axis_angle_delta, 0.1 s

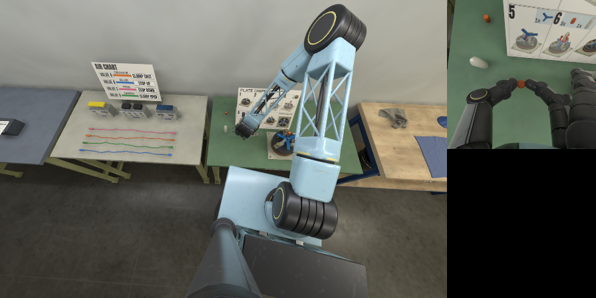R 547 207 120, 45 4 -89, 19 -98 5, 13, tips 0 -20 175, 30 103 173, 0 17 178, -30 102 173. Camera -4 216 1071, 37 9 -92, 23 -97 0

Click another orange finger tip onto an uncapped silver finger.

position: 1.3 -5.0 1.8; rotation: -0.01 0.00 -1.00 1.5; gripper: 0.0; thumb: 0.0 0.4 -0.1; index: 0.0 0.0 0.0; middle: 0.0 -0.7 -0.2; ring: 0.0 0.0 0.0
